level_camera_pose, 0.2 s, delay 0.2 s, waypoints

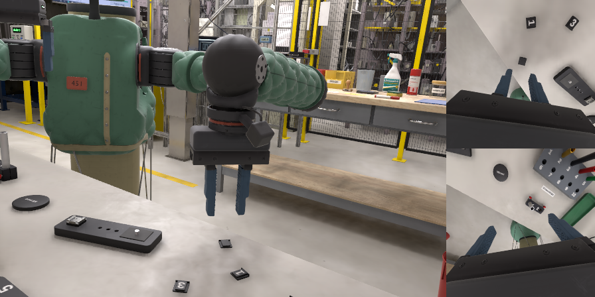R -399 42 730, 0 100 0, -99 0 -16, 110. L 17 226 525, 0 100 1, -98 0 -20, 36. Camera 1102, 1 25 97, 100 -6 0
R400510433500600500401500484110 L504556381500600501402500480036

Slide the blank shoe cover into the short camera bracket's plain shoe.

L504563380500600500402500479036
